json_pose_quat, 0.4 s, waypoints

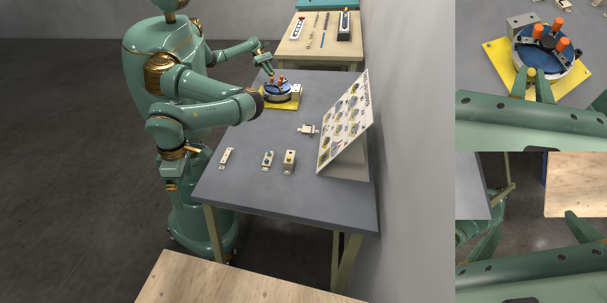R 162 -579 274, 0 0 -100, 0 -100 0, 110. L 414 475 110, 48 -66 -57, -81 -58 -1, 16. Base. Camera 378 -1075 805, -13 77 -63, 99 9 -10
{"right": {"position": [0.162, -0.579, 0.274], "rotation": [0.000, 1.000, 0.000, 0.000], "gripper": 0.110}, "left": {"position": [0.414, 0.475, 0.110], "rotation": [0.208, 0.788, -0.408, 0.413], "gripper": 0.016}, "base": [0.000, 0.000, 0.000]}

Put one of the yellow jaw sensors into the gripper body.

{"left": {"position": [0.414, 0.474, 0.100], "rotation": [0.208, 0.788, -0.408, 0.412], "gripper": 0.000}}
